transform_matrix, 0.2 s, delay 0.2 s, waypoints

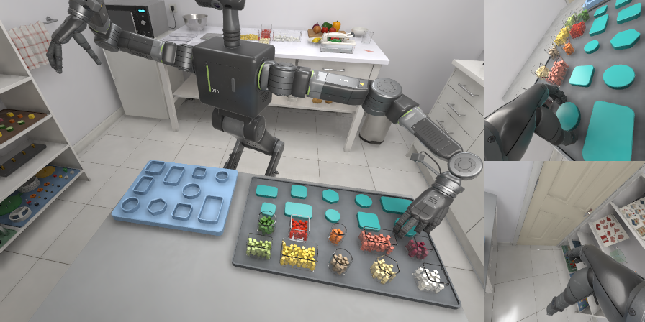R 411 -335 371, 0 0 -100, 94 -34 0, 96, tips 15 -12 123, 21 106 124, 4 106 125, -13 107 122, -28 104 102. L 209 739 22, 0 0 -100, -92 40 0, 68, tips 15 -6 125, 24 -89 126, 7 -89 125, -10 -40 64, -21 -39 58. Base. Camera 832 528 644, -66 -39 -65, -51 86 0
right matrix: 0.343 0.939 0.000 0.411 0.939 -0.343 0.000 -0.335 0.000 0.000 -1.000 0.371; gripper: 0.096; thumb: 0.015 -0.012 0.123; index: 0.021 0.106 0.124; middle: 0.004 0.106 0.125; ring: -0.013 0.107 0.122; little: -0.028 0.104 0.102
left matrix: -0.400 -0.916 0.002 0.209 -0.916 0.400 -0.001 0.739 0.000 -0.002 -1.000 0.022; gripper: 0.068; thumb: 0.015 -0.006 0.125; index: 0.024 -0.089 0.126; middle: 0.007 -0.089 0.125; ring: -0.010 -0.040 0.064; little: -0.021 -0.039 0.058
base: 0.000 0.000 0.000

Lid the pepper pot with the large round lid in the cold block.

right matrix: 0.331 0.944 -0.007 0.411 0.944 -0.331 -0.002 -0.336 -0.004 -0.006 -1.000 0.371
left matrix: -0.395 -0.919 0.002 0.208 -0.919 0.395 0.000 0.740 -0.001 -0.001 -1.000 0.022; gripper: 0.032; thumb: 0.017 -0.034 0.122; index: 0.023 -0.073 0.125; middle: 0.005 -0.073 0.123; ring: -0.010 -0.040 0.060; little: -0.020 -0.039 0.055
